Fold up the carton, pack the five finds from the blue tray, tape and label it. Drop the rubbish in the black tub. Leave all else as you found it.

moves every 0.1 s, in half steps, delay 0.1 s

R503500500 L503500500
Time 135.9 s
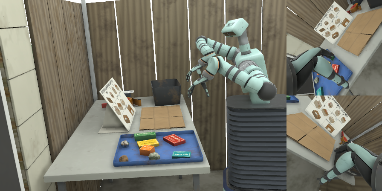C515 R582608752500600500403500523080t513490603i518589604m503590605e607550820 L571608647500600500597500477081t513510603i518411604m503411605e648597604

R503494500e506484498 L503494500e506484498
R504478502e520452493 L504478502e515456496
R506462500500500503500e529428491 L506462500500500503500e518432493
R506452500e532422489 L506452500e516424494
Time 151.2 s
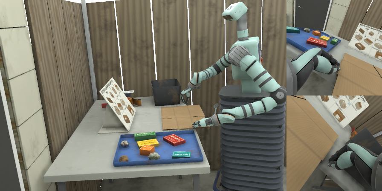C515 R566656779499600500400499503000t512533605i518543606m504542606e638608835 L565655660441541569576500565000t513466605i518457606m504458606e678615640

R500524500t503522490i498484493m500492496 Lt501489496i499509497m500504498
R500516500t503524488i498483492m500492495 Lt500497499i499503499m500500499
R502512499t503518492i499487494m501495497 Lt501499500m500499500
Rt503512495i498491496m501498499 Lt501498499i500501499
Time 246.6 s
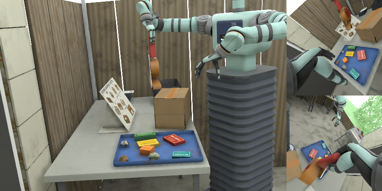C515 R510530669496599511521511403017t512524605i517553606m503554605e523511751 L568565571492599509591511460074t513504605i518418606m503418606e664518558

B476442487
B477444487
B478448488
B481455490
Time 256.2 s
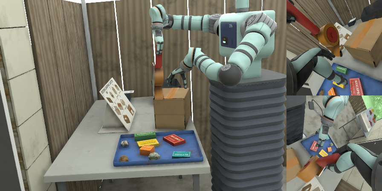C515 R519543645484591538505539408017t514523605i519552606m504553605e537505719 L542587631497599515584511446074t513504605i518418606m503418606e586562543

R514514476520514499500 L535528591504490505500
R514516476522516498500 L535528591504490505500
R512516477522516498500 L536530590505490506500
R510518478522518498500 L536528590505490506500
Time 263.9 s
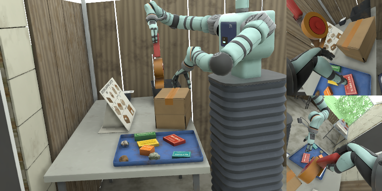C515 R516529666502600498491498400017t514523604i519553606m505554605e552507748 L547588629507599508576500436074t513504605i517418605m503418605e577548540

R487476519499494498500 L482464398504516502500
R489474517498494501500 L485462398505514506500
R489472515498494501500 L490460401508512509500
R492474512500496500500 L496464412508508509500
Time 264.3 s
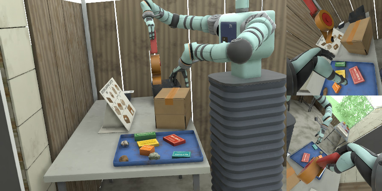C515 R512524670502600497496497400017t515523604i519553606m505554605e552506748 L542580606505599511569505427074t513504605i517418605m503418605e590534523

R495480509 L501470426506506508500
R498488504501498502500 L501482457
hold
hold
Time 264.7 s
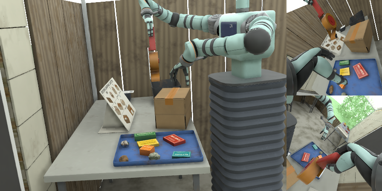C515 R510520671502600497498497400017t515523604i519553606m505554605e551504747 L541574594500599515565511425074t513504605i517418605m503418605e603525514

R501498502497500500500
hold
Rt502524492
hold
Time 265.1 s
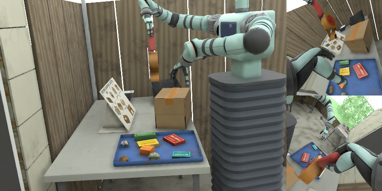C515 R510520671502600496498496400017t515523604i519553606m505554605e551505747 L541574594501599515566511425074t513504605i517418605m503418605e603525514

hold
B499498502
B496492507
R505498503 B492484515
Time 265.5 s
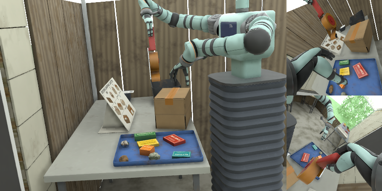C515 R510520671502600496498496400017t514523605i519552606m505554605e551505747 L542574594501599515566511426074t513504605i517418605m503418605e603525515

B488476523
B484468531
L505498509 B480460538
B478454543
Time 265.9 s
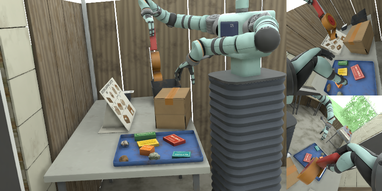C515 R512520674502600497506496400017t514523605i519552606m505554605e548505753 L550574600500599515572511431074t513504605i517418605m503418605e615525524

B476449548
B474444553
B473441555
B472440556
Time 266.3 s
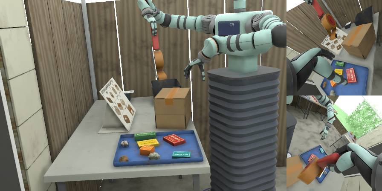C515 R515520681503600497522496402017t514523605i519552606m505554605e538505764 L564574614497599515581511443074t513504605i517418605m503418605e639525548

B472439557
B472440557
B473442555
B474446551
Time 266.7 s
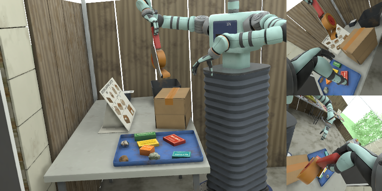C515 R517520691503600497539496408017t514523605i519552606m505554605e525505775 L576574633495599514590511458074t513504605i517418605m503418605e662525580

B476450547
B479456541
B482462535
B485470529
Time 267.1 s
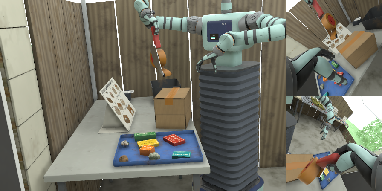C515 R516520699504600498552496415017t514523605i519552606m505554605e510505784 L584574651493599513595510472074t513504605i517418605m503418605e679525616

B489478521
Rt504524491 B493486513
hold
hold
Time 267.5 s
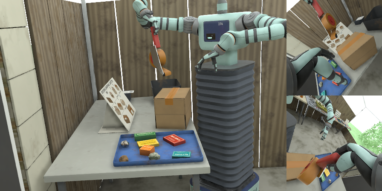C515 R516520701504600498556496417017t514523605i519552606m505554605e506505786 L586574656492599512597510477074t513504605i517418605m503418605e682525625

hold
hold
hold
hold
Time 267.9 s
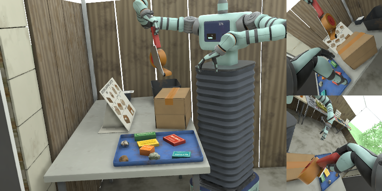C515 R516520700504600498556496417017t514523605i519552606m505554605e506505786 L586574655492599513597511476074t513504605i517418605m503418605e682525625

R501502504 L501504504
R503516500e499524496 L503518500e500520500
R504532499e496548493 L503536500e502540499
R503546500e495558494 L503550500e499550498
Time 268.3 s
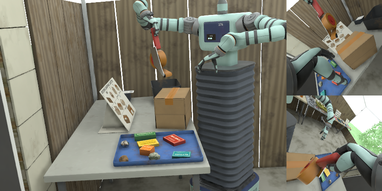C515 R516524700504600498556496417017t514523605i519552606m505554605e506507786 L586577655492599512597510476074t513504605i517418605m503418605e682527625

R501548502e496554498 L500548500e499548498
R501540504e496546498 L501542502e499542498
R503532503e497540497 L503536503e500536497
R504520502e496534495 L503524503e499530496
